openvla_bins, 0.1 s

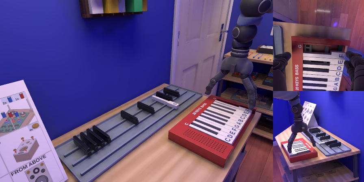R 394 24 755, 2 90 43, 74 28 -61, 152, tips 0 -90 176, 15 87 178, -15 87 178. Base. Camera 438, -3 -90 -43

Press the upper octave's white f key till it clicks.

118 125 139 128 128 128 255 128 128 128 128 128 128 128 128 128 128 128 128
